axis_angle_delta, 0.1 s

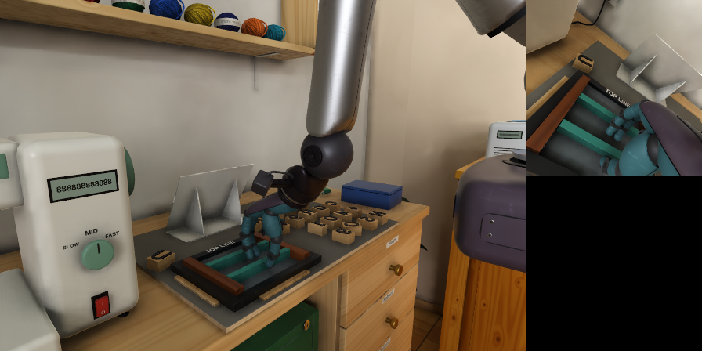R 451 134 799, 6 2 -100, 100 -6 6, 29, tips 15 25 124, 23 69 126, 6 69 125, -10 40 63, -21 39 58. Base. Camera 63 521 1062, 69 -70 -20, -72 -70 -1

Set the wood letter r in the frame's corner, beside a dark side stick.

position: 0.9 -2.7 2.4; rotation: -0.45 0.89 -0.04 0.6; gripper: 3.0; thumb: 0.0 -0.1 0.0; index: 0.0 0.1 0.0; middle: 0.0 0.1 0.0; ring: 0.0 0.0 0.2; little: 0.0 0.0 0.2
base: 0.0 0.0 0.0
